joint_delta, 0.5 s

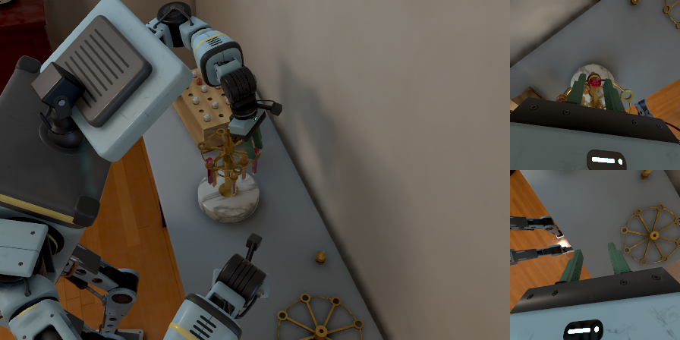R joints 109 52 -74 111 102 -79 -31, 478 -169 220, 1 43 -90, 100 -3 -1, 46. L joints -47 122 80 118 91 -77 35, 494 246 228, 24 -11 -96, -42 -91 0, 33. Torso joints 404. Base. Camera 481 -730 1220, 1 67 -74, 100 3 5

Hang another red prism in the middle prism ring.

R501500500500500500500500 L543407532522551438429503 B500500500
